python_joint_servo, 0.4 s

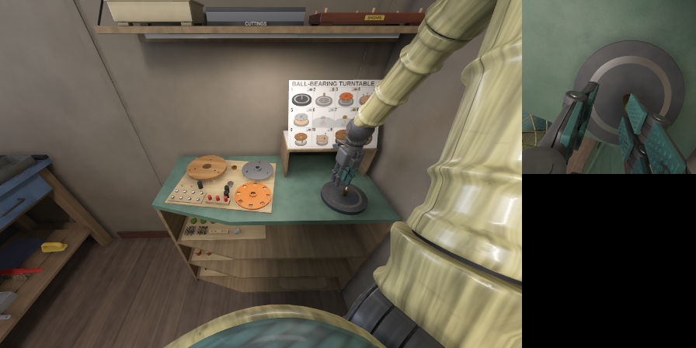R joints 162 24 -37 119 -14 -32 -13, 485 -610 115, 1 0 -100, -30 -95 0, 36. Torso joints 635. Camera 126 -41 614, 69 -36 -63, -46 -89 0
arm.servo_j([2.825, 0.427, -0.639, 2.082, -0.237, -0.559, -0.231])
arm.gripper.move(0.036)
torso.move(0.635)

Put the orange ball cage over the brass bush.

arm.servo_j([2.745, 0.335, -0.492, 2.119, -0.166, -0.519, -0.129])
arm.gripper.move(0.044)
